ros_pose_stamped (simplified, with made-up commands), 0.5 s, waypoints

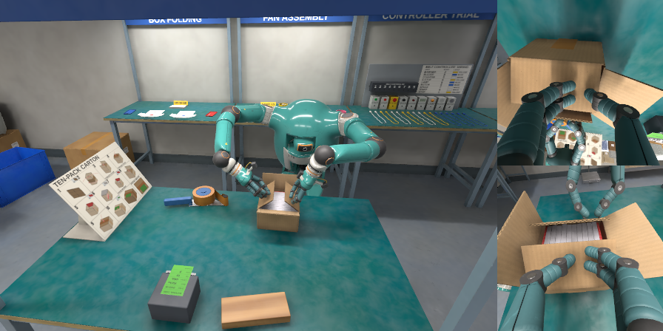R 621 -47 151, -17 78 -61, 98 21 -1, 12, tips 0 -16 145, 12 15 147, -12 13 145. L 625 76 149, -1 -41 -91, 97 20 -10, 12, tips 0 15 145, 12 -14 147, -12 -14 146. Base. Camera 1510 233 765, -82 -33 -46, -37 93 -1
right_pose: {position: {x: 0.6215, y: -0.0466, z: 0.1514}, orientation: {x: -0.565, y: -0.696, z: -0.274, w: 0.348}}
right_gripper: {position: 0.0124}
right_thumb: {thumb_x: 0.0000, thumb_y: -0.0157, thumb_z: 0.1454}
right_index: {index_x: 0.0115, index_y: 0.0151, index_z: 0.1470}
right_middle: {middle_x: -0.0115, middle_y: 0.0126, middle_z: 0.1450}
left_pose: {position: {x: 0.6252, y: 0.0759, z: 0.1490}, orientation: {x: 0.611, y: 0.764, z: -0.167, w: 0.125}}
left_gripper: {position: 0.0119}
left_thumb: {thumb_x: 0.0000, thumb_y: 0.0147, thumb_z: 0.1453}
left_index: {index_x: 0.0115, index_y: -0.0145, index_z: 0.1466}
left_middle: {middle_x: -0.0115, middle_y: -0.0142, middle_z: 0.1462}
base: {forward: 0.0000, left: 0.0000, turn_left: 0.000}

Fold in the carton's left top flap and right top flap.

right_pose: {position: {x: 0.6154, y: -0.0231, z: 0.1198}, orientation: {x: -0.556, y: -0.690, z: -0.287, w: 0.365}}
right_gripper: {position: 0.0144}
right_thumb: {thumb_x: 0.0000, thumb_y: -0.0162, thumb_z: 0.1456}
right_index: {index_x: 0.0115, index_y: 0.0141, index_z: 0.1470}
right_middle: {middle_x: -0.0115, middle_y: 0.0170, middle_z: 0.1482}
left_pose: {position: {x: 0.6336, y: 0.0370, z: 0.1187}, orientation: {x: 0.619, y: 0.772, z: -0.141, w: 0.032}}
left_gripper: {position: 0.0132}
left_thumb: {thumb_x: 0.0000, thumb_y: 0.0166, thumb_z: 0.1455}
left_index: {index_x: 0.0115, index_y: -0.0144, index_z: 0.1467}
left_middle: {middle_x: -0.0115, middle_y: -0.0141, middle_z: 0.1467}
base: {forward: 0.0000, left: 0.0002, turn_left: 0.000}
